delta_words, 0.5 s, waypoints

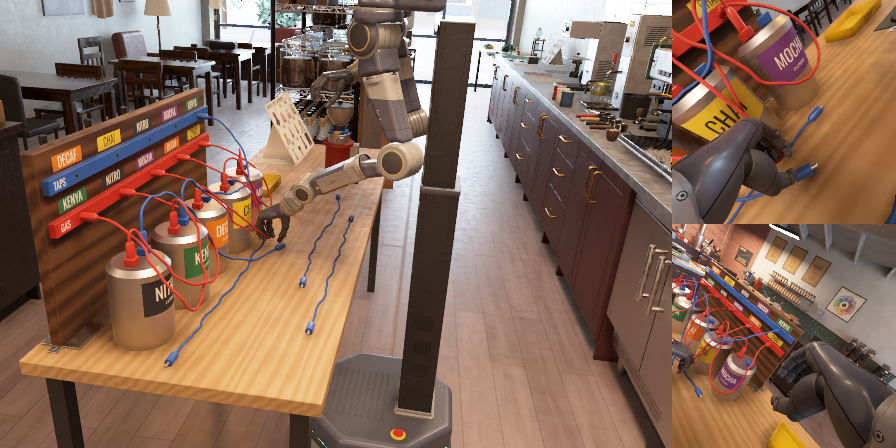R -31 338 1930, -42 88 -24, -84 -47 -26, 26, tips 15 26 124, 21 67 125, 4 67 125, -13 68 121, -27 70 109. L -155 690 1589, -5 99 13, 84 12 -53, 19, tips 15 -29 124, 22 -60 125, 3 -66 121, -12 -64 121, -28 -66 110. Base. Camera 734, 2 37 93, 100 -4 0

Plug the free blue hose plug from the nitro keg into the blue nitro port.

R right 1 away 1t500500500i500500500m500500500r500500500l499500501 L right 21 down 43 near 6 tipnear 2 cw 1 tipright 4 close 3t500495500i499501501m501494505r500504500l500504499 B500500500
